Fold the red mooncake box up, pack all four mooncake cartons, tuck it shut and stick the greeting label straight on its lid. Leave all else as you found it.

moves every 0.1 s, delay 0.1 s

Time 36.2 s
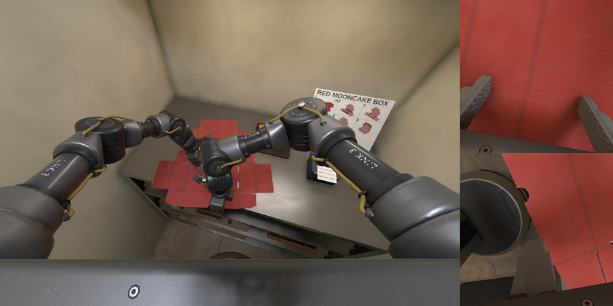C554 R493671316500600501520499598000e545577329 L474684370542591498495500400097e419588326 E500554

R537503554502485499500
R536503553502485499500
R535503553502485499500
R535503553502485499500
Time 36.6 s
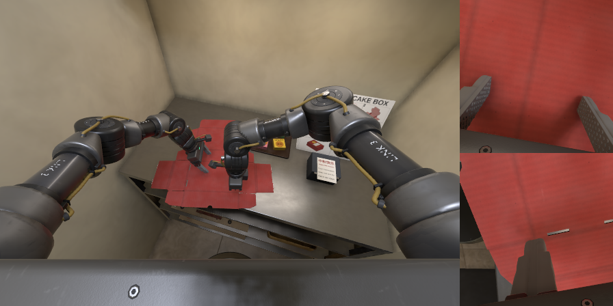C554 R507671335501600504500496600000e557572332 L474684369542591498495500400097e418588325 E500554

R536504552502486499500
R536503552503486499500
R536503552503485499500
R536503553503485499500
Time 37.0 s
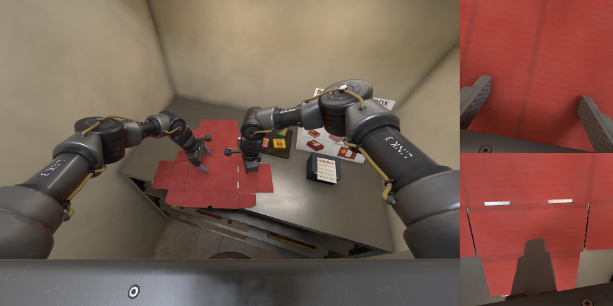C554 R521672354501600507481494598000e566569333 L474684369542591498495500400097e418588325 E500554

R534506551502486499500
R527519545502489500500
R518532536501492500500
R508529521
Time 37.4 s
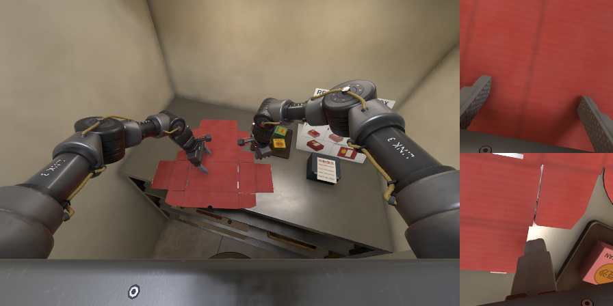C554 R533677372500600509465491593000e569569333 L474684369542591498495500400097e418588325 E500554

hold
hold
hold
hold
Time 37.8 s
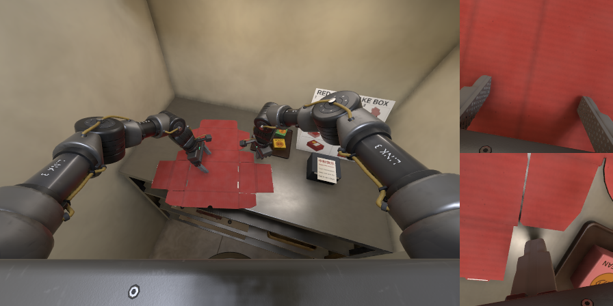C554 R535682376500600510463491592000e565575331 L474684369542591498495500400097e419588325 E500554

hold
R499502502
R499503503
R498503503
hold
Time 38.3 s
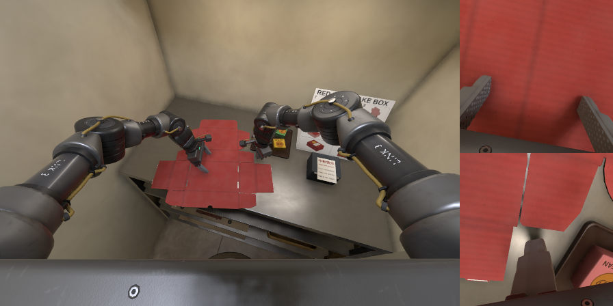C554 R534682376500599510463491592000e565575331 L474684369542591498495500400097e419588325 E500554

R499502502
hold
hold
R502507501496500500500
R504512499493500500500 L498514496
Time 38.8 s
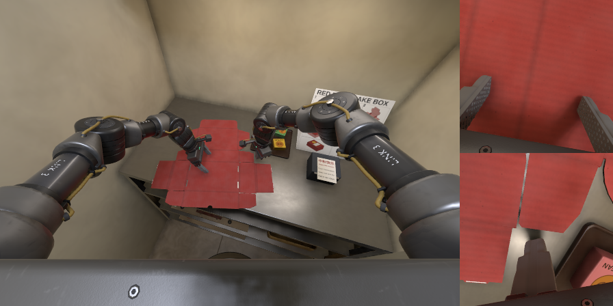C554 R534682376500600510463491592000e564576331 L474684369542591498495500400097e419588325 E500554

R501512500
R497508501
R493505502
R492503502 L499514496
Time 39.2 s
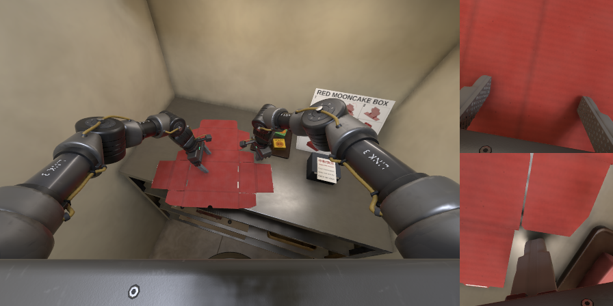C554 R535686376500600504463496593000e559579330 L474684370542591498495500400097e419588326 E500554

R491502503
R493502502 L500514496
hold
hold
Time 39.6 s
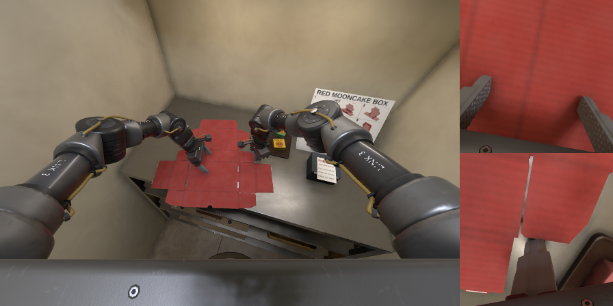C554 R533686376501600504463497593000e556580330 L474684370541591498495500400097e419588326 E500554

R493502503 L501514496497501501500
R492502503
R492501503501500501500
R492501503504499501500
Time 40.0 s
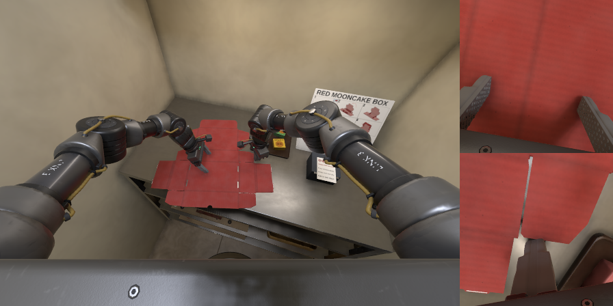C554 R532686376502600504463497593000e555580330 L473684370541591498495500400097e419588326 E500554

R492500503508499502500
R492499503511499502500
R492498503514499502500e529496503
R492497503515499501500e526498501
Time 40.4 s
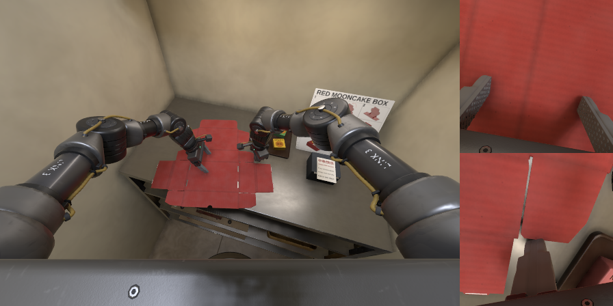C554 R532686376503599513463489592000e561579331 L473684370540591498495500400097e419588326 E500554

R491497502515499502500e523499500
R491497502512501502500
R491498501508506505500
R491499501503513507500
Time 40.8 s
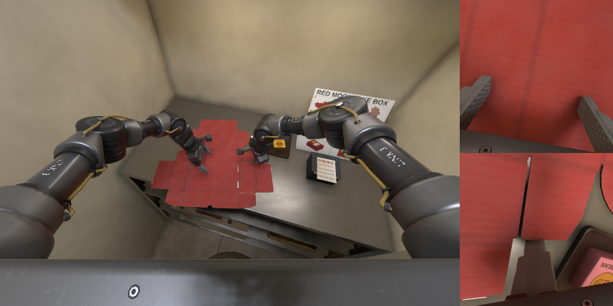C554 R532684376503595532463472589000e570578331 L473684370540591498495500400097e419587326 E500554

R491499500501518509500
R491498500500519509500 L500514496
R491496500500519510500
R490495500499518509500
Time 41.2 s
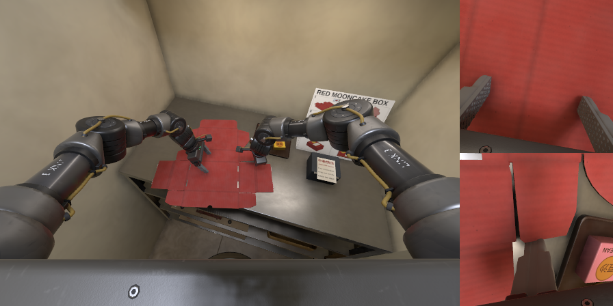C554 R532683375504594535485466593000e573579330 L473684370540591498495500400097e419587326 E500554

R486490502498516508500
R481486504497512506500 L499514496
R475481505496506505500 L499514496497500500500
R471481505493500503500
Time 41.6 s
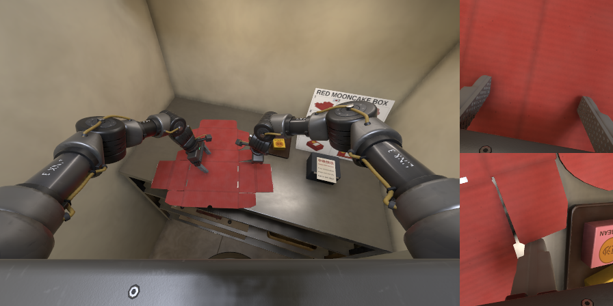C554 R530679375504594533508467594000e573579330 L473684370540591498495500400097e419588326 E500554

R468483504491496501500e472486505 L499514496
R467485504490495501500e465486505 L498514496
R466491504492495503500
R466496504494496506500
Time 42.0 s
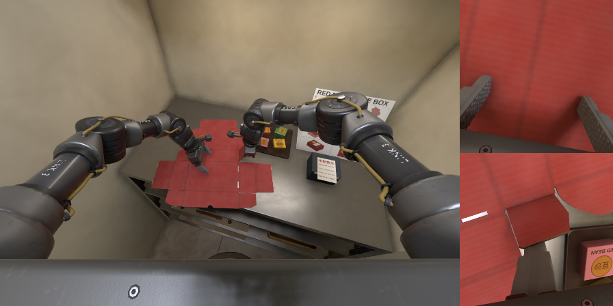C554 R520671376501597523507477597000e564574332 L474684370541591498495500400097e419588326 E500554

R465505503496497511500
R466512503499498515500
R471519504500498517500
R475523504501498518500
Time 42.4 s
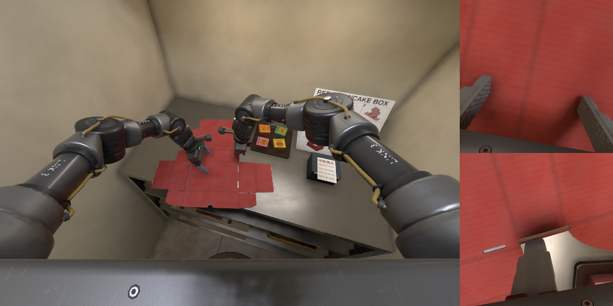C554 R507671376488598518505483598000e558576331 L474684370542591498495500400097e419588326 E500554

R481526504501499517500
R485527503501499515500
R491521502
R496513499
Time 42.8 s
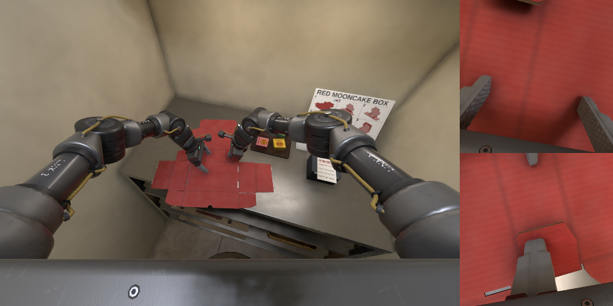C554 R499680377467593518507483598000e561586328 L474684370542591498495500400097e418588326 E500554

R498499484500500497500
R499489466499501493500e517489505
R497487453497503491500e511487506
R495491449495505490500e501492503
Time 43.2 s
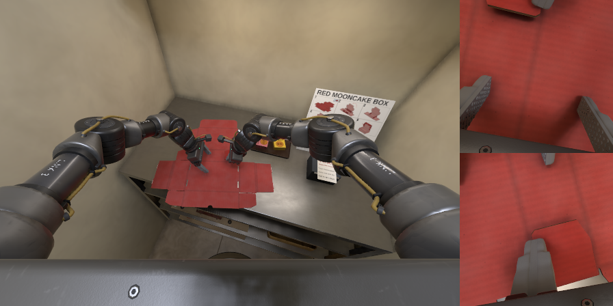C554 R497680371468593519507483598000e565587328 L474684370542591498495500400097e419588326 E500554

R492497448494506491500e491498501
R491499448493506491500e485503499
R492500447492506491500e481504498
R492500448492507491500
